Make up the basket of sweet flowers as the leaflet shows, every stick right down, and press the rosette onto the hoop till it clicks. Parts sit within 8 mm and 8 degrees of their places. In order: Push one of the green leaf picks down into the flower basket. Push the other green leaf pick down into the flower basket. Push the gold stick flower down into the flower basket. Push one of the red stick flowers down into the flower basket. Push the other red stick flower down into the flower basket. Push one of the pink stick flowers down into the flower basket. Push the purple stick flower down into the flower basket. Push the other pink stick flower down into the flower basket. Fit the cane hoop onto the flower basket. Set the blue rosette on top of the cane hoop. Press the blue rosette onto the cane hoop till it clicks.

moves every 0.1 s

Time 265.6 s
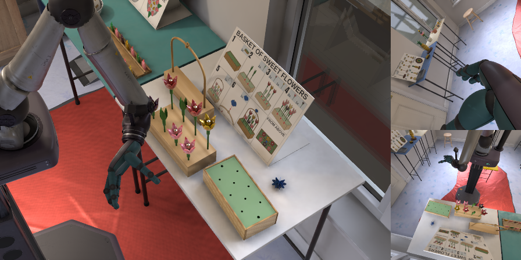C551 R464778420549523416413519454096t515488623i521606624m504606625r487607622l472604602e433682481

R499500499
Rm500498500
Ri498500500m500481499r500489501l500498501
Ri496500500m500456485r500458494l502476507
Ri495500500m502444462r502436467l506446496
Rm502457456r503448447l507438468
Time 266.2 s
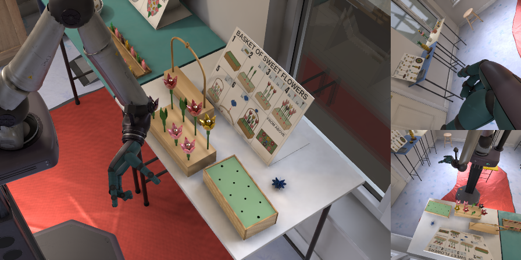C551 R464778420549523416413519454081t515488623i518606624m504562610r488564615l474579609e433682481

Ri498500500m502481468r502475456l504461454
Rl502488462
Rm500499494
Rm500500495r500501495l501500494
Rl500500498 B504497500
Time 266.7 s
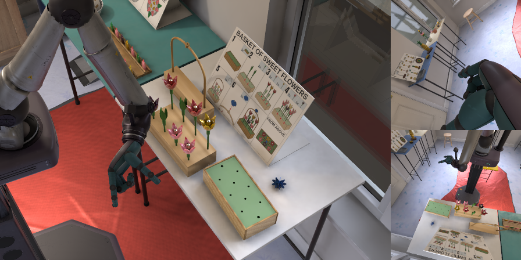C551 R464778420549523416413519454072t515488623i516605624m506543575r490540569l479539560e433682481

B513491500
R501500499 B525482501
B536475501
B544469501
B547467500
